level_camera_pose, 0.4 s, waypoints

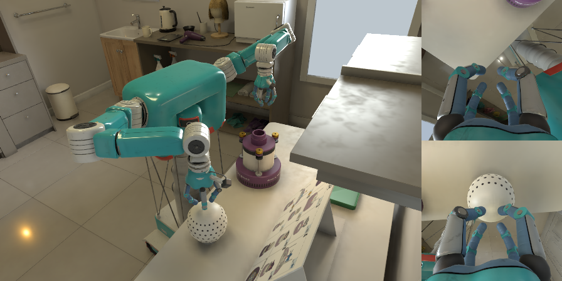R -61 620 629, 0 100 0, -99 0 -14, 32, tips 0 -23 123, 23 0 123, 0 22 123, -22 0 123. L 195 579 1166, 0 100 -1, -56 -1 -83, 31, tips 0 22 123, 23 0 123, 0 -22 123, -22 0 123. Base. Camera 783, -3 55 84, 100 6 0
R485655407500600500401500486032t500500500i500500500m500500500r500500500 L549645542500600499444499417031t500500500i500500500m500500500r500500500 B500500500

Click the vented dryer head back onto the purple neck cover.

Ri499500500 L551645546500600499465499406031r499500500
